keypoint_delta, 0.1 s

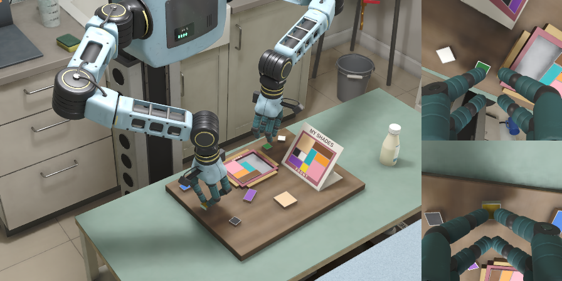R 6 1094 1207, 7 99 7, -71 0 70, 5, tips 18 -11 129, 19 10 129, -19 6 128, -19 -7 128. L 158 1068 1438, -5 100 2, -44 -1 -90, 12, tips 19 14 131, 19 -14 131, -19 -14 131, -19 15 131. Base. Camera 1154, 0 61 80, 100 0 0

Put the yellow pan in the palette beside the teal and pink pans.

R521483544497500501505500495t500505498i500492497m500497499r500503499 L519504528499499494493499506t500500500i500500500m500500500r500500500 B500500500
